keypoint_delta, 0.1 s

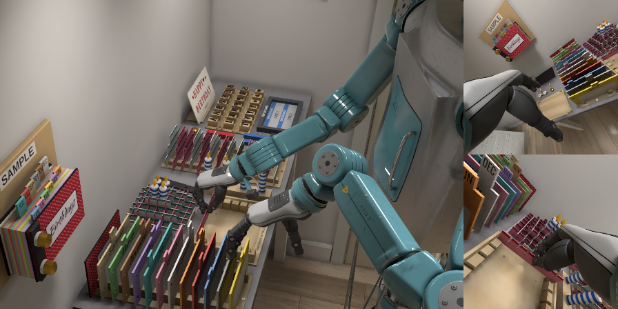R -29 956 1131, -13 99 6, -96 -14 24, 0, tips 15 40 124, 24 52 126, 6 53 125. L 87 749 777, 0 100 0, 100 0 0, 96, tips 15 12 123, 21 -106 124, 4 -106 125. Base. Camera 1016, 2 57 82, 100 -3 0

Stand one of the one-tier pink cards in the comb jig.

R499504500501500498501500498t501510497i499495498m500495497
